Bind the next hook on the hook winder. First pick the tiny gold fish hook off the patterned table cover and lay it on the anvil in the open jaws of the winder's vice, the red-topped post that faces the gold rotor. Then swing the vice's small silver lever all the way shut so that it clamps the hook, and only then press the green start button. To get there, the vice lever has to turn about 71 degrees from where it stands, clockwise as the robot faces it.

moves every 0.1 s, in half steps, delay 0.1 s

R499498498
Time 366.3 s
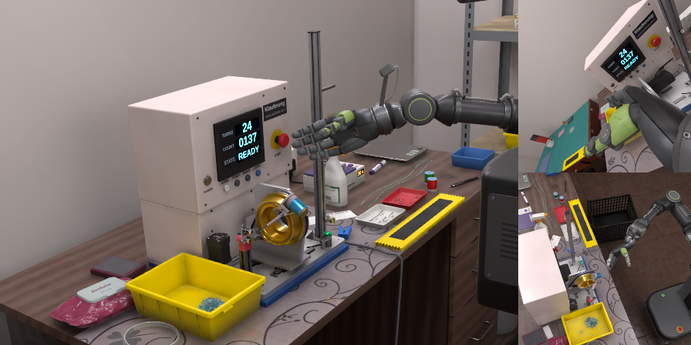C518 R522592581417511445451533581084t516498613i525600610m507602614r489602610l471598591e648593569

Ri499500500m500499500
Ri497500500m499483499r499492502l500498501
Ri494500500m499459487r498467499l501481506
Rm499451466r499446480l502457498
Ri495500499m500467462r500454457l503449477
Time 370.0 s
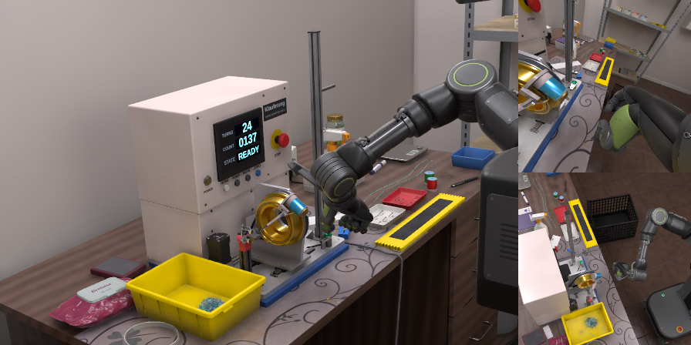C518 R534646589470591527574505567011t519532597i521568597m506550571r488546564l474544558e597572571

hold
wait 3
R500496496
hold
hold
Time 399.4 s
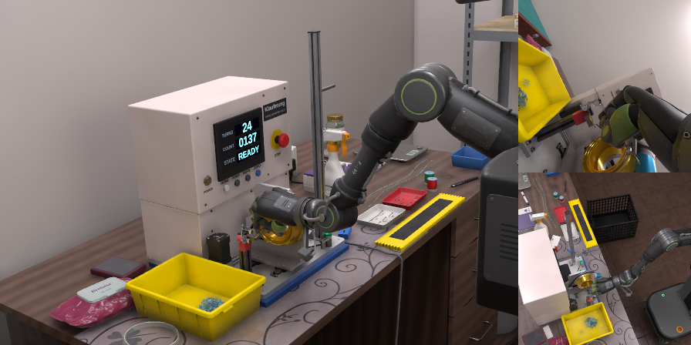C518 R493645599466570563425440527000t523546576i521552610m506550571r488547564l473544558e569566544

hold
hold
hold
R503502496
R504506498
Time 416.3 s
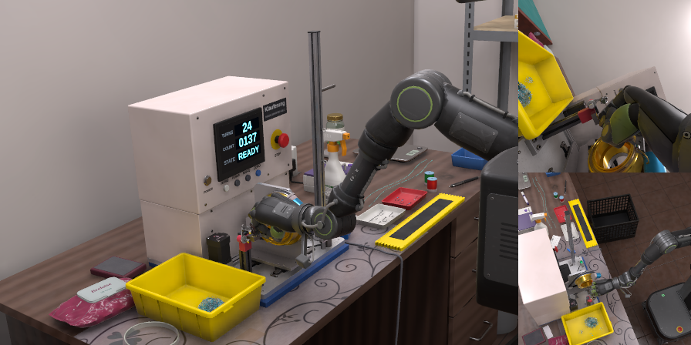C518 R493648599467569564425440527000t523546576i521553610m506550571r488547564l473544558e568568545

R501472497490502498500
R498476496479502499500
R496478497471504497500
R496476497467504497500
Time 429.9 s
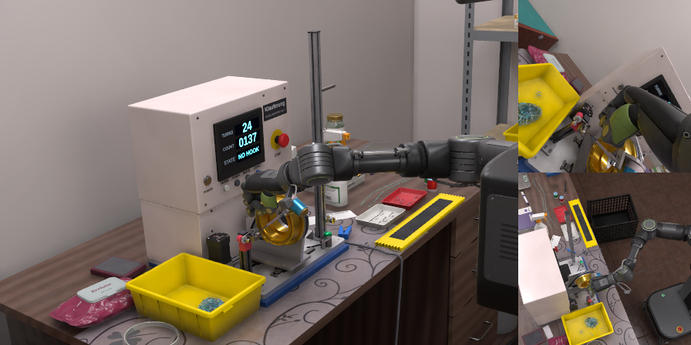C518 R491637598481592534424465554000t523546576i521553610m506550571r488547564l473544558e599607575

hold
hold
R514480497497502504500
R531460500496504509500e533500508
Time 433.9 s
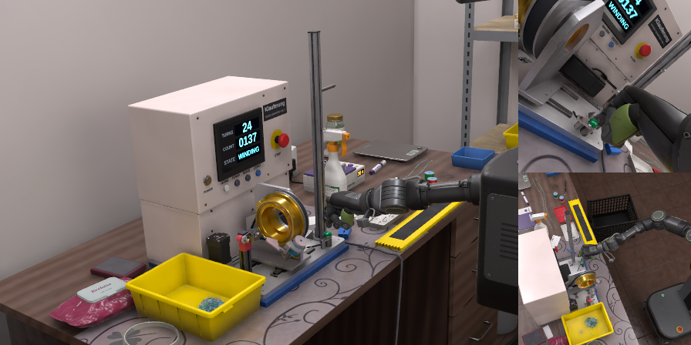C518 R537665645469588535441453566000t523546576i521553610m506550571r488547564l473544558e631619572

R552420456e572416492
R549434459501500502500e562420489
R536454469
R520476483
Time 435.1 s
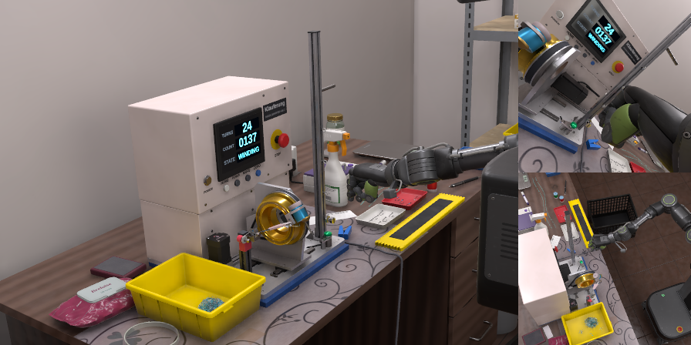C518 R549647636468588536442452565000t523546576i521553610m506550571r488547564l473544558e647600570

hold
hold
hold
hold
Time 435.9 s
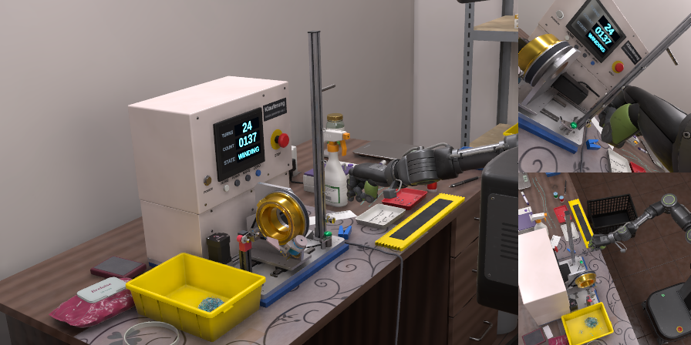C518 R549647636468588536442452565000t523546576i521553610m506550571r488547564l473544558e647600570

hold
hold
hold
hold
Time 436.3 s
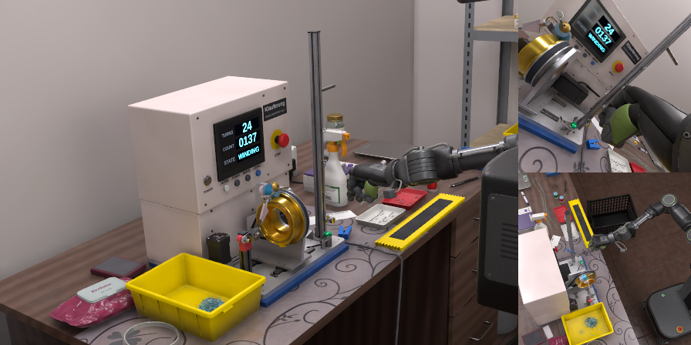C518 R549647636468588536442452565000t523546576i521553610m506550571r488547564l473544558e647600570

hold
hold
hold
hold
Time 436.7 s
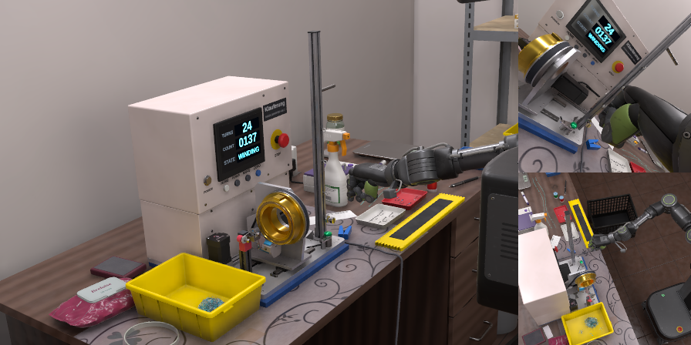C518 R549647636468588536442452565000t523546576i521553610m506550571r488547564l473544558e647600570

hold
hold
hold
hold
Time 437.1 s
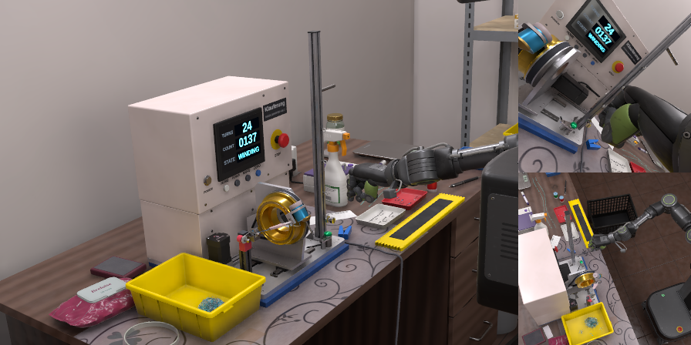C518 R549647636468588536442452565000t523546576i521553610m506550571r488547564l473544558e647600570

hold
hold
hold
hold
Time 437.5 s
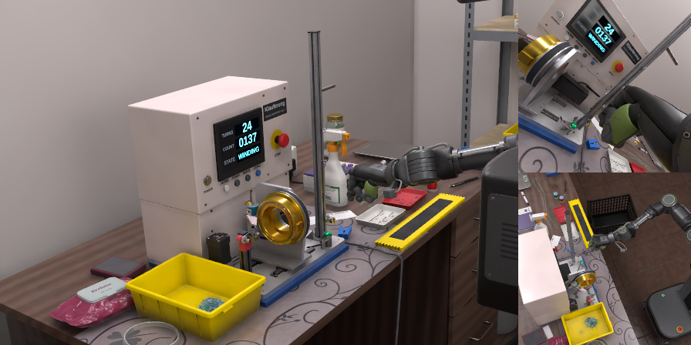C518 R549647636468588536442452565000t523546576i521553610m506550571r488547564l473544558e647600570

hold
hold
hold
hold
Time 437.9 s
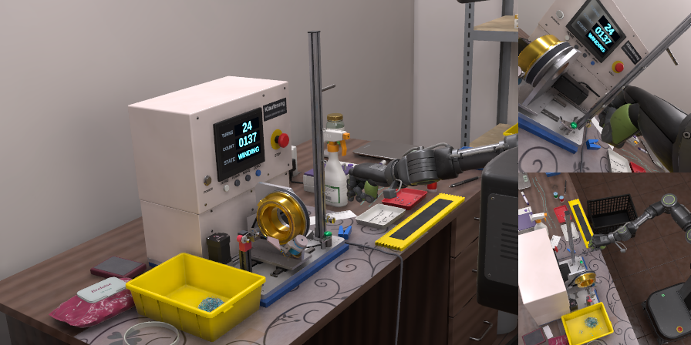C518 R549647636468588536442452565000t523546576i521553610m506550571r488547564l473544558e647600570

hold
hold
hold
hold
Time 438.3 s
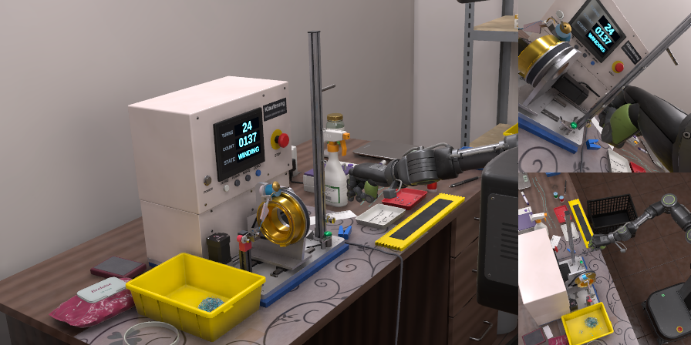C518 R549647636468588536442452565000t523546576i521553610m506550571r488547564l473544558e647600570

hold
hold
hold
hold
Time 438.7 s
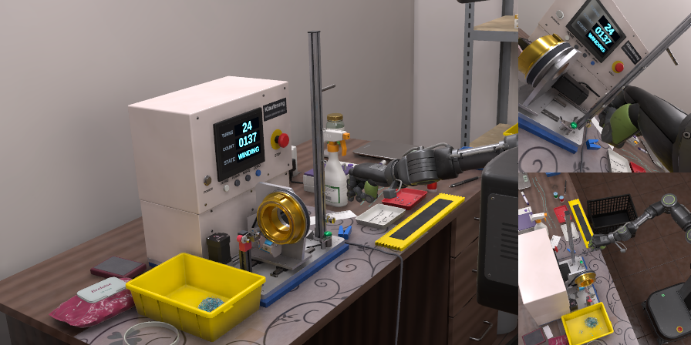C518 R549647636468588536442452565000t523546576i521553610m506550571r488547564l473544558e647600570

hold
hold
hold
hold
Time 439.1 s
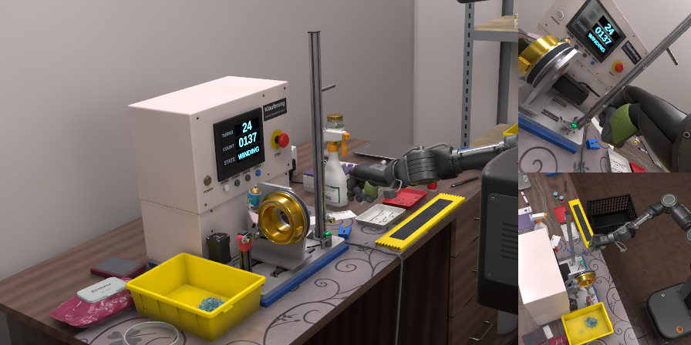C518 R549647636468588536442452565000t523546576i521553610m506550571r488547564l473544558e647600570

hold
hold
hold
hold
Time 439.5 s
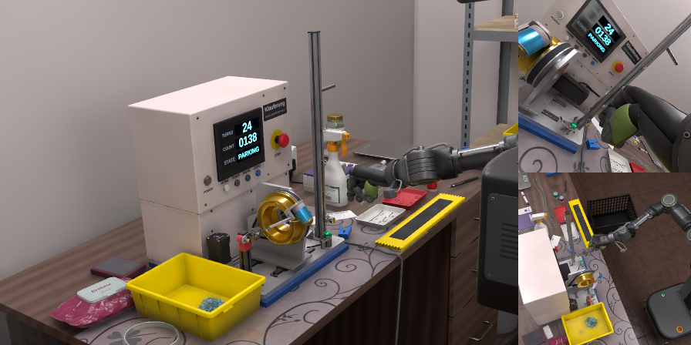C518 R549647636468588536442452565000t523546576i521553610m506550571r488547564l473544558e647600570

hold
hold
hold
hold
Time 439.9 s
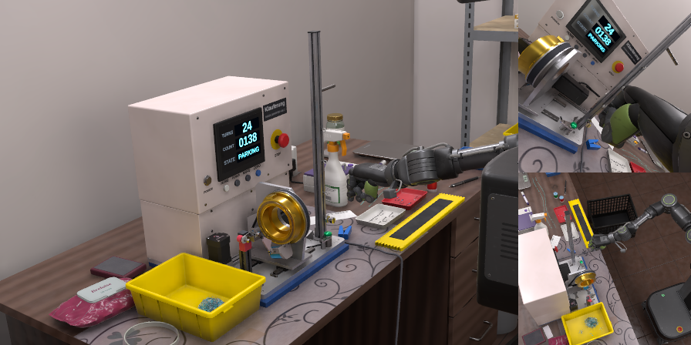C518 R549647636468588536442452565000t523546576i521553610m506550571r488547564l473544558e647600570

hold
hold
hold
hold
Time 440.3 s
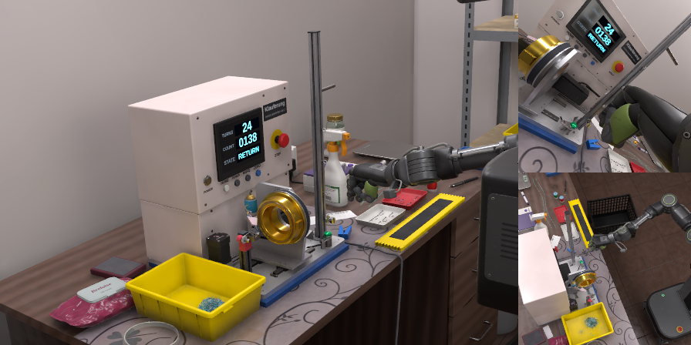C518 R549647636468588536442452565000t523546576i521553610m506550571r488547564l473544558e647600570

hold
hold
hold
hold
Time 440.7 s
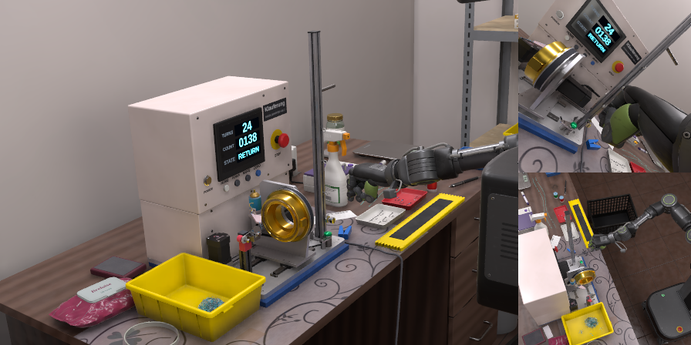C518 R549647636468588536442452565000t523546576i521553610m506550571r488547564l473544558e647600570

hold
hold
hold
hold
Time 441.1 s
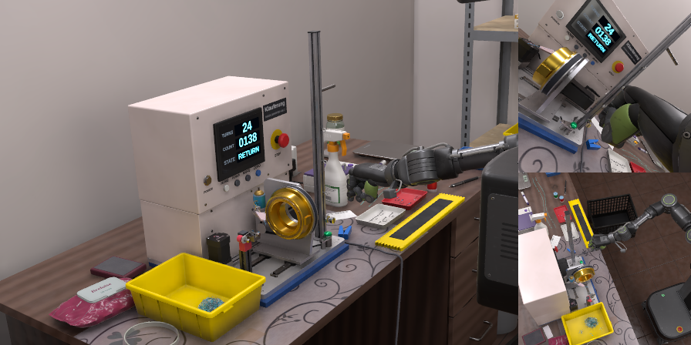C518 R549647636468588536442452565000t523546576i521553610m506550571r488547564l473544558e647600570

hold
hold
hold
hold
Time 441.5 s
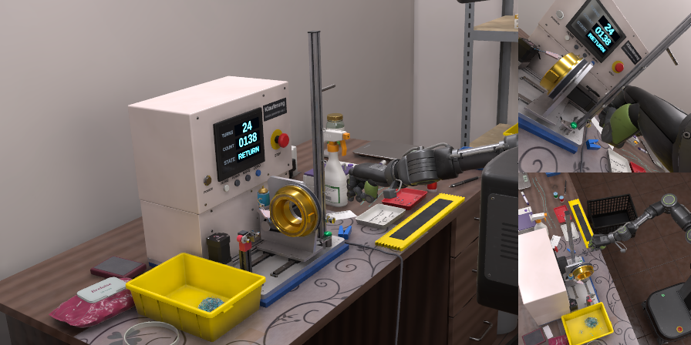C518 R549647636468588536442452565000t523546576i521553610m506550571r488547564l473544558e647600570

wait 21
Ri500501500
Rt500501506i499509502m500500505r500499501
Rt497489527i498525504m499504523r500497517l501498507
Rt495469536i501538501m499525539r499510539l500504526
Rt494457531i504536500m500547537r499539546l498527538
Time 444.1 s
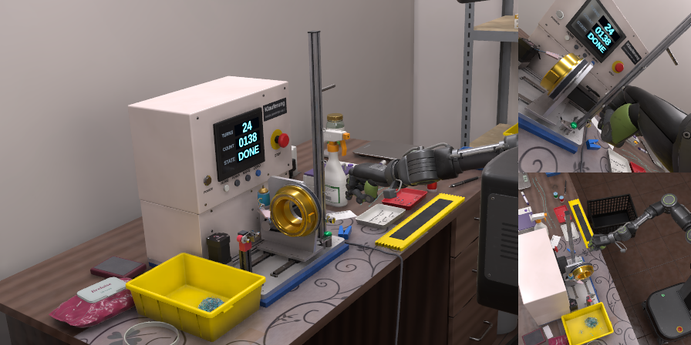C518 R549647636468588536442452565000t522546583i520559612m506549578r488545567l473543559e647600570

Rt496460516i504528497m500547522r499553531l498551528
Rt498475503i504517496m503528506r501545510l499547511
Rt499488499m502513499r502526497
Rm501506499l500510496
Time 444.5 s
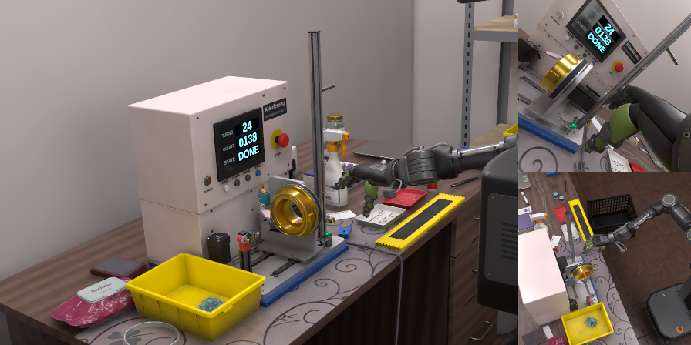C518 R549647636468588536442452565080t516501614i524598610m506597615r487594612l471589595e647600570

Rr501505498l500507497
Rt500499500
Rr500500501
hold
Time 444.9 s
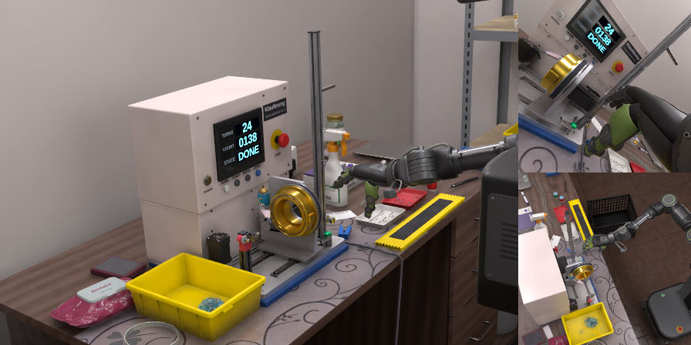C518 R549647636468588536442452565084t516498613i525600609m507602614r489601610l471596592e647600570

Rr500501500
Rr500501500
hold
hold
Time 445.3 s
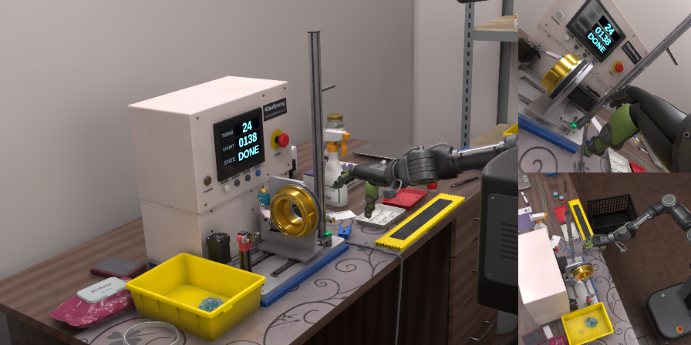C518 R549647636468588536442452565084t516498613i525600609m507602614r488602610l471597591e647600570

hold
hold
hold
hold
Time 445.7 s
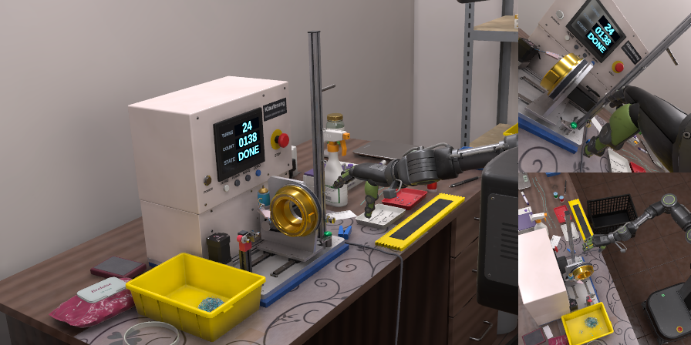C518 R549647636468588536442452565084t516498613i525600609m507602614r488602610l471597591e647600570

done
